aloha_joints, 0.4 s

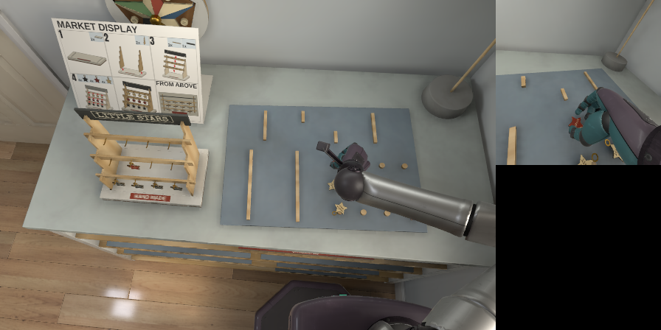R joints 50 107 62 108 18 -70 -51, 550 35 40, 23 26 -94, 76 -64 1, 13, tips 15 27 124, 15 67 126, 6 43 74, -10 40 66, -22 39 59. Torso joints 896. Base. Camera 122 230 988, 38 7 -92, 9 -100 -4
[0.877, 1.870, 1.075, 1.880, 0.322, -1.227, -0.882, 0.14, 0.015, 0.027, 0.124, 0.015, 0.067, 0.126, 0.006, 0.043, 0.074, -0.010, 0.040, 0.066, -0.022, 0.039, 0.059, 0.896, 0.000, 0.000, 0.000]

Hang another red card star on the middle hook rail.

[0.869, 1.888, 1.061, 1.859, 0.304, -1.224, -0.866, 0.17, 0.015, 0.025, 0.124, 0.014, 0.069, 0.125, 0.006, 0.044, 0.073, -0.010, 0.040, 0.066, -0.021, 0.039, 0.060, 0.896, 0.000, 0.000, 0.000]
